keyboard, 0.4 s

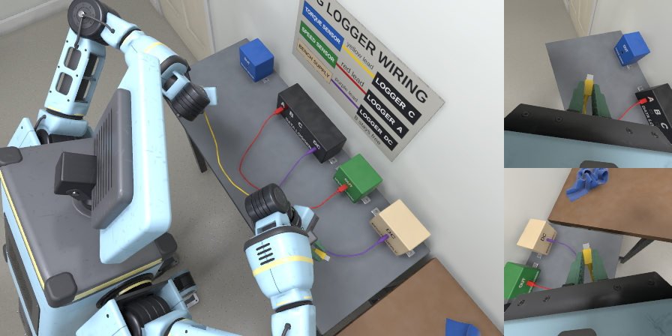R 157 818 145, 62 70 -36, -51 1 -86, 15. L -156 820 613, -4 74 67, 100 -1 6, 15. Base. Camera 1836, 0 91 41, 100 0 0

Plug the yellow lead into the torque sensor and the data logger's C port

R> a10 r13 w87 q12 x15 L> d15 r12 w47 e11 x15
